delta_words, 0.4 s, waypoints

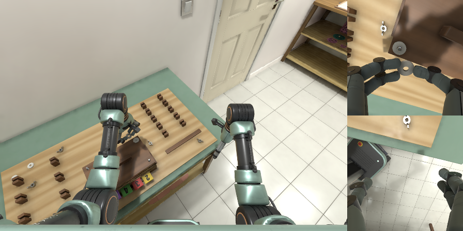R 218 691 333, 0 100 0, 62 0 78, 114, tips 0 -66 146, 12 64 147, -12 65 147. L -200 682 372, 0 100 0, -57 0 -82, 18, tips 0 20 130, 12 -14 131, -12 -15 131. Base. Head 0 54. Camera 1641, 0 81 58, 100 0 0

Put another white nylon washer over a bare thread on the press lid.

R near 1 close 26t500510500i500483500m500483500 L left 35 up 2 near 81 cw 5 close 15t500493497i500504499m500506497 B500500500
